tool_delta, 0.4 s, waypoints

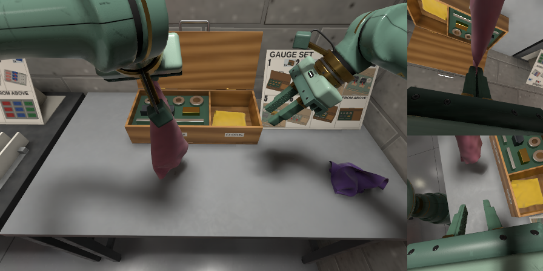R 157 303 319, -58 81 1, 3 1 100, 32. L -100 208 325, -12 71 70, -99 0 -17, 2. Base. Head 0 50. Camera 602, 0 77 64, 100 0 0

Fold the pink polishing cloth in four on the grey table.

R500499505500503500508 L501500498504502506498
